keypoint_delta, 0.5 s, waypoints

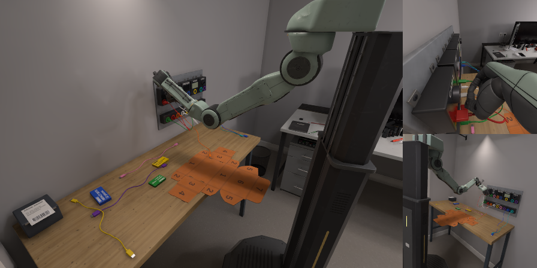R -179 385 1223, -30 83 47, 85 1 53, 0, tips 22 51 128, 25 65 132, 8 54 76, -14 52 67. Base. Camera 689, 0 45 89, 100 0 0

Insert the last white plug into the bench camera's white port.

R516484493490502489502502500t500486502i499511498m500498513r500497512 B501500500
